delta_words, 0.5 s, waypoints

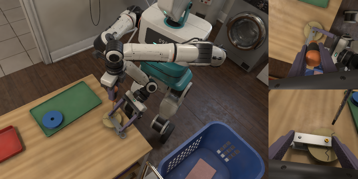R -4 956 512, -62 63 -47, -61 0 80, 99. L -23 745 532, 0 100 1, 42 -1 91, 29. Base. Camera 999, 7 79 60, 100 -9 0

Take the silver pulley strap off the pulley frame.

R left 26 up 40 away 6 close 10 L right 87 up 38 near 69 cw 16 close 29 B500500500
